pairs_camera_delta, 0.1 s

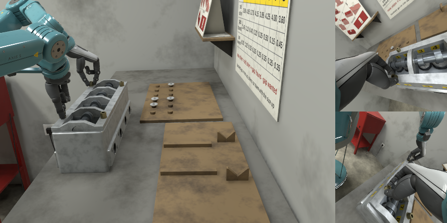R -280 2 770, 4 93 36, -18 -35 92, 1, tips 14 35 124, 16 59 125, 7 44 69. L -275 -107 1036, 4 92 38, -82 25 -51, 2, tips 16 -34 124, 16 -58 125, 6 -44 68. Base. Camera 430, -4 -93 -38

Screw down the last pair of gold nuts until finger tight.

R: position x=+0 y=-1 z=+0 rotation rx=+1.5 ry=+24.0 rz=+9.3 grip=-1 thumb thumb_x=+2 thumb_y=+13 thumb_z=-4 index index_x=+2 index_y=-13 index_z=-5 middle middle_x=+0 middle_y=+0 middle_z=-2 | L: position x=+0 y=-1 z=+0 rotation rx=+1.1 ry=+22.6 rz=+9.2 grip=-2 thumb thumb_x=+1 thumb_y=-14 thumb_z=-5 index index_x=+2 index_y=+15 index_z=-6 middle middle_x=+0 middle_y=+0 middle_z=-3 | base forward=+0 left=+0 turn_left=+0.0
